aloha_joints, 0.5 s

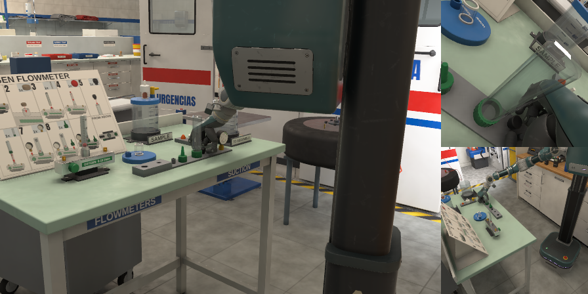R joints 1 60 5 55 77 -44 -25, 443 -660 7, 0 1 -100, 97 -26 0, 16, tips 17 25 107, 17 69 108, 6 44 74, -9 40 66, -21 39 60. Torso joints 766. Base. Camera -106 652 395, 34 -91 -25, -94 -35 2
[0.025, 1.051, 0.082, 0.964, 1.350, -0.760, -0.444, 0.16, 0.017, 0.025, 0.107, 0.017, 0.069, 0.108, 0.006, 0.044, 0.074, -0.009, 0.040, 0.066, -0.021, 0.039, 0.060, 0.766, 0.000, 0.000, 0.000]

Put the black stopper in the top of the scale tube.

[0.024, 1.051, 0.082, 0.966, 1.348, -0.759, -0.441, 0.09, 0.017, 0.030, 0.107, 0.018, 0.063, 0.108, 0.006, 0.044, 0.074, -0.010, 0.040, 0.065, -0.021, 0.039, 0.059, 0.766, 0.000, 0.000, 0.000]
